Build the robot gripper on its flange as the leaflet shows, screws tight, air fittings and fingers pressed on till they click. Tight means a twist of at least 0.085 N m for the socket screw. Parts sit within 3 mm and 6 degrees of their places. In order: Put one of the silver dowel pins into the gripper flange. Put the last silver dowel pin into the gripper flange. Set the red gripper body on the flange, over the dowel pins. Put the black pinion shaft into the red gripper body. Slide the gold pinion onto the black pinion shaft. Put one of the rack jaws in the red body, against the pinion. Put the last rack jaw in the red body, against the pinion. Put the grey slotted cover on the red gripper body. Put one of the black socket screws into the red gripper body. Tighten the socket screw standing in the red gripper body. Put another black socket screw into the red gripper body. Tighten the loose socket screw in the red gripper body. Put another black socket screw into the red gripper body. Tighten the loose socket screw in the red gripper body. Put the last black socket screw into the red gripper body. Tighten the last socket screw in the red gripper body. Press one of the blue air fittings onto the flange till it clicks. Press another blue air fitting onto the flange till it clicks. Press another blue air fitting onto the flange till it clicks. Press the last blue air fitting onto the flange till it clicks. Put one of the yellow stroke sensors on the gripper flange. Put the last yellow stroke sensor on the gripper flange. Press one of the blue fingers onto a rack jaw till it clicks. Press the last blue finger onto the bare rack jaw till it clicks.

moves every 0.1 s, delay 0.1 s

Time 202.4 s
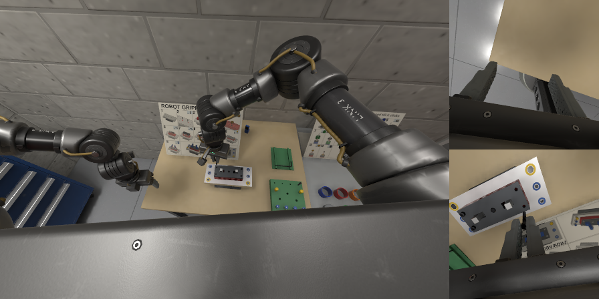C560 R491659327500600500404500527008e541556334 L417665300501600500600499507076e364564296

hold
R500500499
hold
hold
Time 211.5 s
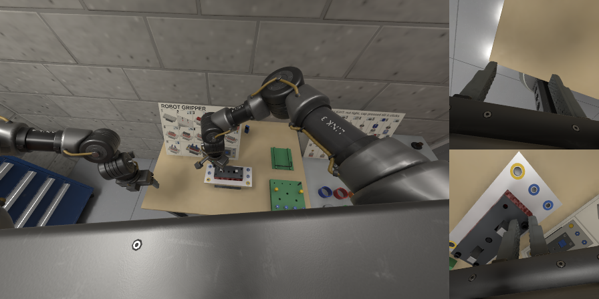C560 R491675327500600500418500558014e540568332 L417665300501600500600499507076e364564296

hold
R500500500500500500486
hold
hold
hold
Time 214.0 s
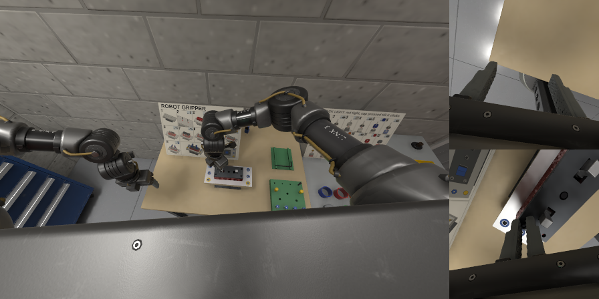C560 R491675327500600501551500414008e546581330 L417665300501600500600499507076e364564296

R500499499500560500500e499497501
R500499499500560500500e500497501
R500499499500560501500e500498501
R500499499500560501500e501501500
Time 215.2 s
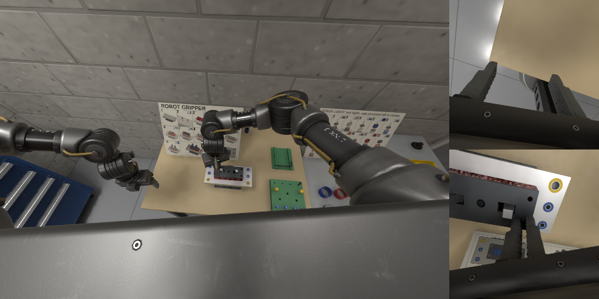C560 R491674327500600500406500466008e546583329 L417665300501600500600499507076e364564296

R500499499500500500506
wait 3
R500499500
R500500501500488500500
R500500501500466500500
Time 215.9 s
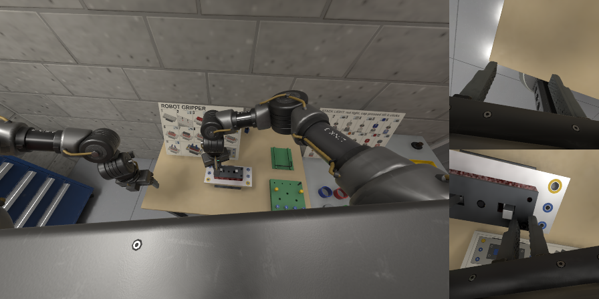C560 R491674327500600500406500466014e546583330 L417665300501600500600499507076e364564296

R500500500500449500500e496485504
R501499500500442500500
R501500499500441500500
R501500500500441500500e492484503
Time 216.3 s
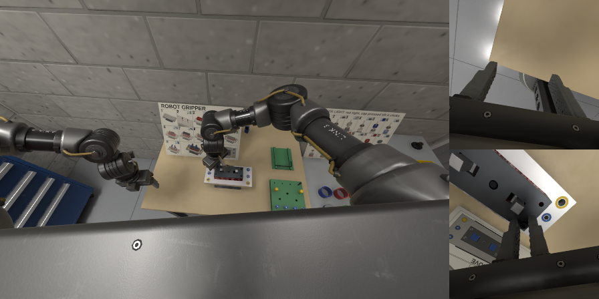C560 R491674327500600500448500415014e544577331 L417665300501600500600499507076e364564296

R500500500500440500500
R500499500500441500500
R500499500500440500500e490482502
R500499500500441500500e493488501
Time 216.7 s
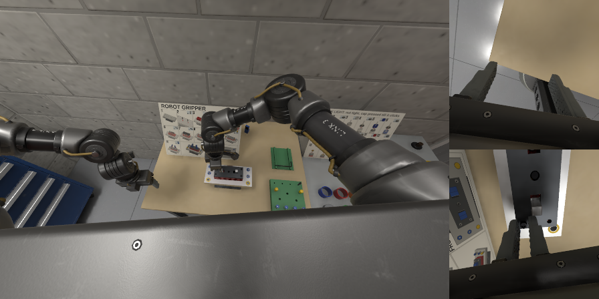C560 R491675327500600500526500403014e541571332 L417665300501600500600499507076e364564296

R500500500500441500500e496496500
R501500500500441500500e500500500
R501500500500441500500e501501500
R501500500500441500500e498499500
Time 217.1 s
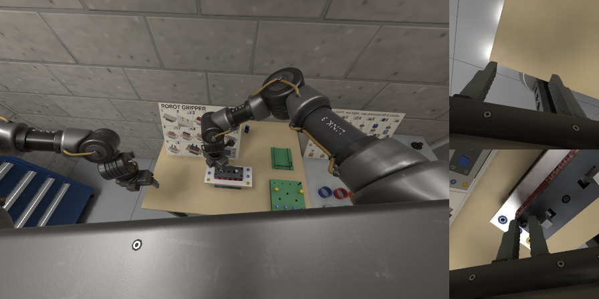C560 R491675327500600500588500452014e540569332 L417665300501600500600499507076e364564296

R500500500500441500500e500500500
R500500500500440500500e500499500
R500500500500440500500e500499500
R500500500500441500500e500500500
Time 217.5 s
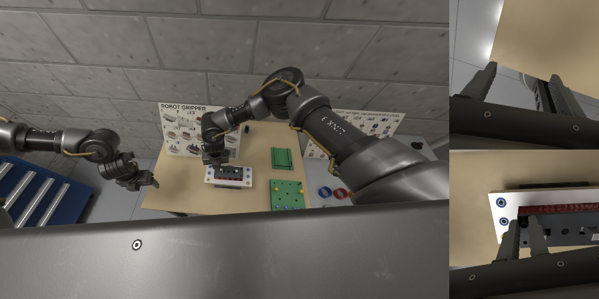C560 R491675327500600500595500530014e540569332 L417665300501600500600499507076e364564296

R500499500500441500500e501501500
R500500500500441500500e501501500
R501500500500440500500e501501500
R500500500500441500500e499499500
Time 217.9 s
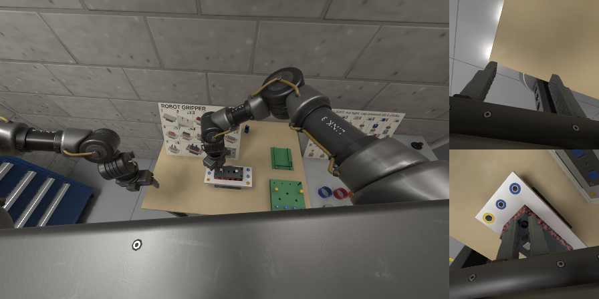C560 R491675327500600500553500584014e540569332 L417665300501600500600499507076e364564296

R500499500500441500500e499500500
R500500500500440500500e500499500
R501500499500441500500e500501500
R501500500500441500500e501502500
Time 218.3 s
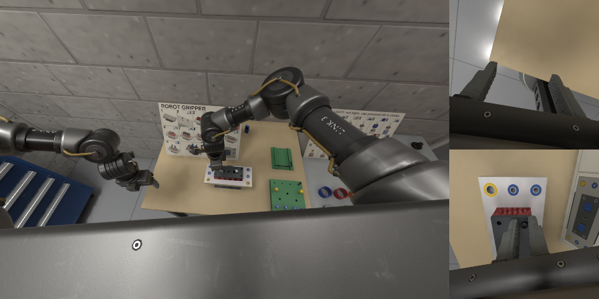C560 R491675327500600500466500594014e540569332 L417665300501600500600499507076e364564296

R500500500500454500500
R500500500500474500500
hold
hold
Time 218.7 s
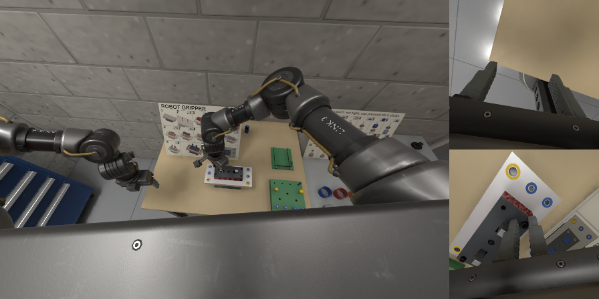C560 R491675327500600500424500565014e539569332 L417665300501600500600499507076e364564296

hold
R500500500500500500486
hold
hold
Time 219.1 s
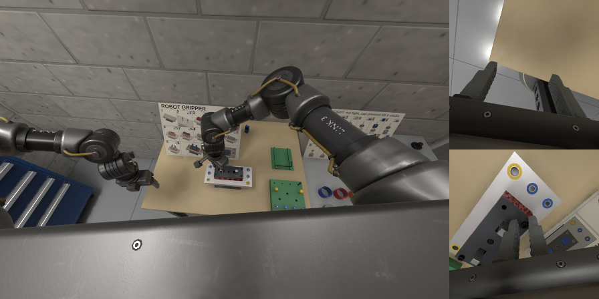C560 R491675327500600500423500564011e539569332 L417665300501600500600499507076e364564296

hold
R501500500500513500500
R500500500500534500500
R500500500500551500500
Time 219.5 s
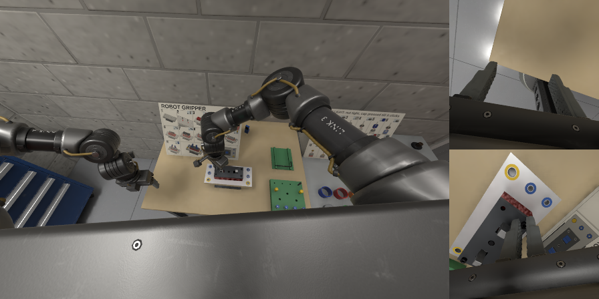C560 R491675327500600500437500578008e540570332 L417665300501600500600499507076e365564296

R501500499500557501500
R501500499500559501500
R501500499500559501500
R501500499500560500500
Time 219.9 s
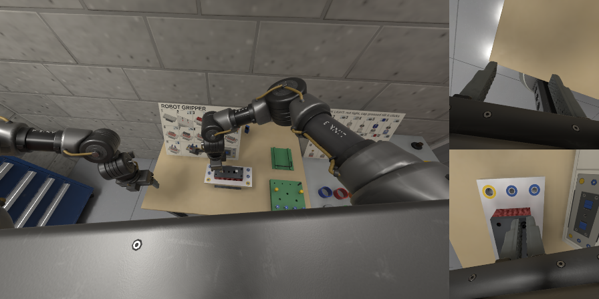C560 R491675327500600501510499599008e544577331 L417665300501600500600499507076e365564296

R501500499500560500500
R501500499499559500500e502506499
R501500499499559500500e500501500
R501500498500559500500e499499500
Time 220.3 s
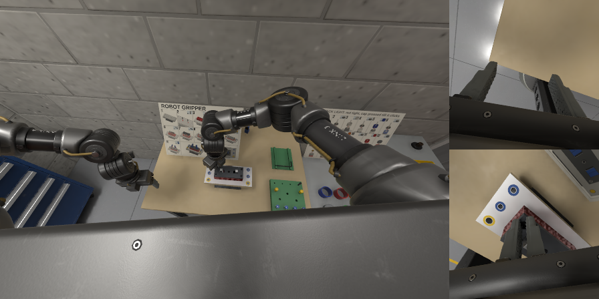C560 R491674327500600500579500561008e546580330 L417665300501600500600499507076e364564296

R500499498500559500500e499499500
R500499498500559500500e500500500
R500499498500559500500e499500500
R500499498500559500500e501500500
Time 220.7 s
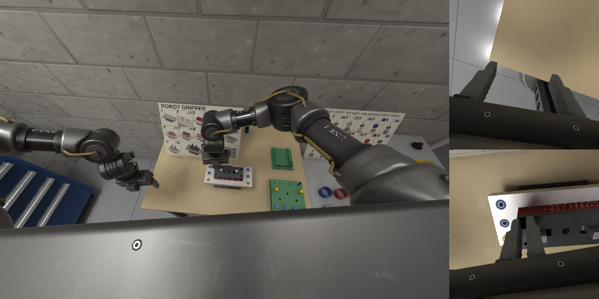C560 R491674327500600501600500495008e546580330 L417665300501600500600499507076e364564295

R500499498500559501500e500497501
R500499498499560501500e500498501
R500499498499559501500e500500500
R500499498499559500500e500502499
